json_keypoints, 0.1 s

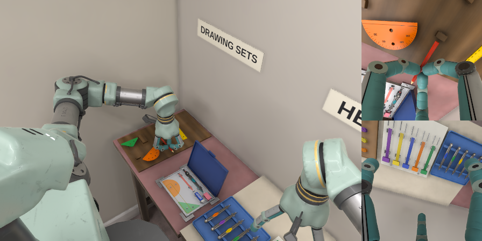R 482 9 895, 0 0 -100, 0 100 0, 142, tips 0 -82 147, 71 41 147, -71 41 147. L 383 518 713, 4 1 -100, 37 93 3, 5, tips 0 10 131, 10 -6 132, -9 -4 131. Base. Camera 139 -168 1505, 29 68 -67, 91 -41 -2
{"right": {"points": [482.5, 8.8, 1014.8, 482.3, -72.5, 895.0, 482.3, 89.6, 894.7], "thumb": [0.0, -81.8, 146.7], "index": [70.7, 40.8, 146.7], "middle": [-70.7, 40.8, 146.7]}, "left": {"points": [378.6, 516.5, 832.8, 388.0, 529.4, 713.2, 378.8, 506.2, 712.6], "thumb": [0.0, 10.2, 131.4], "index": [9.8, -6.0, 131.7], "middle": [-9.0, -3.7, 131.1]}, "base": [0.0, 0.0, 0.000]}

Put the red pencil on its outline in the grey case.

{"right": {"points": [482.6, 8.8, 1014.8, 482.4, -72.4, 894.9, 482.4, 89.7, 894.6]}, "left": {"points": [374.9, 438.8, 832.9, 388.5, 449.4, 713.7, 381.1, 430.9, 712.9], "thumb": [0.0, 8.9, 129.9], "index": [6.0, -3.1, 128.9], "middle": [-6.1, -3.4, 129.5]}, "base": [0.1, -0.2, 0.000]}
